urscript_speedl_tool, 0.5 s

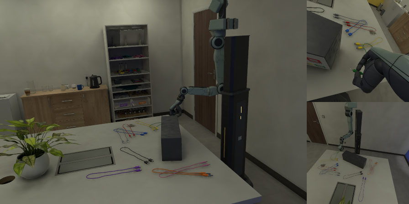R 182 707 2042, 21 96 -20, -92 27 30, 0, tips 23 43 129, 25 65 131, 8 54 76, -14 52 67. Base. Camera 1574, -1 26 97, 100 5 0

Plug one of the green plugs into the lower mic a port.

speedl(in_tool([0.015, -0.022, 0.034, -0.48, 0.10, 0.50]), a=5)
rq_move(255)
set_thumb([0.000, 0.000, 0.000])
set_index([0.000, 0.000, 0.000])
set_middle([0.000, 0.000, 0.000])
set_ring([0.000, 0.000, 0.000])
set_base([0.000, 0.000, 0.000])
